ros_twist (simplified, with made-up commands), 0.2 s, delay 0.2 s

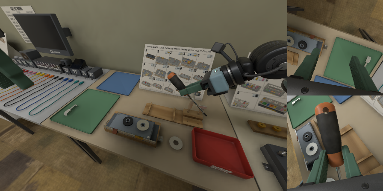R 499 -173 200, 37 64 -68, 76 -62 -17, 26. L 409 259 309, -1 -13 -99, 28 95 -13, 56. Base. Camera 224 -4 417, 76 -4 -65, -5 -100 0

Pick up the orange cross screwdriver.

right_twist: {linear: {x: -0.058, y: 0.151, z: 0.052}, angular: {x: 0.16, y: -0.24, z: 0.64}}
right_gripper: {position: 0.000}
left_twist: {linear: {x: 0.037, y: -0.190, z: 0.026}, angular: {x: -0.65, y: 0.11, z: 0.26}}
left_gripper: {position: 0.056}
cmd_vel: {linear: {x: 0.000, y: 0.000}, angular: {z: 0.00}}
